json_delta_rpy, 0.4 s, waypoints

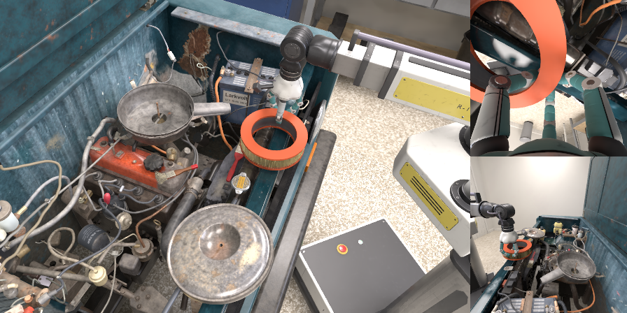R 440 360 958, 0 0 -100, 77 -64 0, 27, tips 0 -27 146, 16 12 144, -14 12 144. Camera -234 837 1718, 57 -28 -77, -38 -92 6

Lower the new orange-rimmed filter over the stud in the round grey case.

{"arm": {"position": {"x": -0.1, "y": 0.2, "z": 27.5}, "grip": 0.09, "thumb": {"thumb_x": 0.0, "thumb_y": 28.0, "thumb_z": -14.0}, "index": {"index_x": -15.0, "index_y": -19.1, "index_z": -12.0}, "middle": {"middle_x": 18.2, "middle_y": -21.1, "middle_z": -15.0}}}
